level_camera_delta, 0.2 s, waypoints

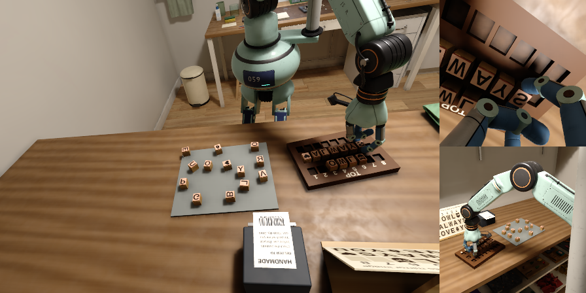R 306 496 464, 1 100 -3, 99 -1 16, 30, tips 0 28 103, 17 10 146, -18 10 147. Camera 1356, -12 68 72, 98 17 0

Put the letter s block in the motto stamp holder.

R500500500500500500515t500500499i510506499m490506499
